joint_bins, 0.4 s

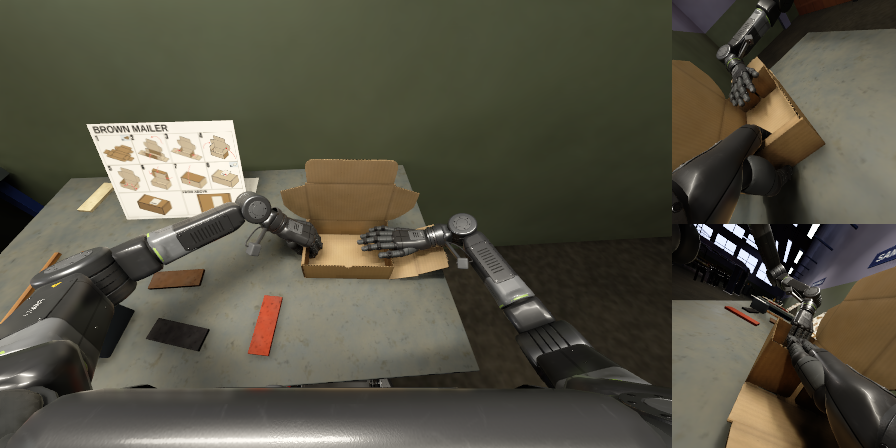R joints 21 33 -24 80 103 -79 -78, 392 -151 9, -13 48 -87, 10 88 47, 27, tips 51 106 72, 27 143 97, 4 153 102, -17 145 97, -40 123 81. L joints 52 40 -71 94 88 -58 -51, 410 96 16, 0 0 -100, 3 100 0, 4, tips 16 -47 122, 22 -65 124, 4 -66 123, -12 -66 121, -28 -69 109. Torso joints 314. Base. Head 0 52. Camera 76 2 617, 60 0 -80, 0 -100 0

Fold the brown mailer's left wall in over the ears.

128 128 128 128 128 128 128 77 127 128 130 128 128 128 128 128 128 128 128 128 128 129 129 103 149 135 157 105 179 106 0 125 145 140 128 118 132 128 123 130 128 125 129 128 128 128 128 128 128 128 128 128
